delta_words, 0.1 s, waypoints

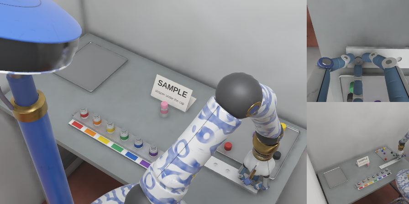R 315 1109 708, 0 100 0, -44 0 90, 19, tips 0 -16 146, 15 9 146, -15 9 146. Base. Camera 1134, 0 72 69, 100 0 0

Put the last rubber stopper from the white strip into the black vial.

R down 1 tipaway 0 close 17t500505500i496498500m504498500 B500500500
